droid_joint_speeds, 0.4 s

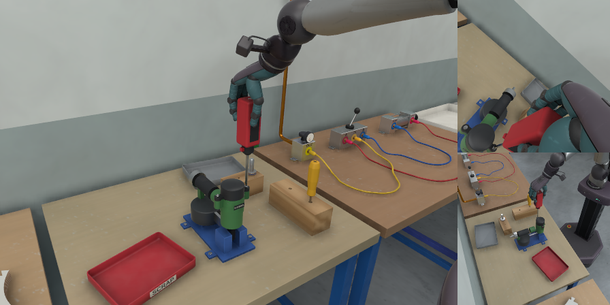R joints 17 15 5 91 -8 38 12, 589 -117 1201, 0 1 -100, 94 -34 0, 36, tips 15 21 124, 22 72 126, 5 72 125, -12 72 122, -27 68 109. Torso joints 748. Camera 234 522 1455, 48 -77 -42, -84 -53 2

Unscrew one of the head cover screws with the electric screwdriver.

[-0.01, 0.02, -0.01, 0.03, -0.01, -0.05, 0.02, 0.78, 0.000, 0.000, 0.000, 0.000, 0.000, 0.000, 0.000, 0.000, 0.000, 0.000, 0.000, 0.000, 0.000, 0.000, 0.000, 0.000]
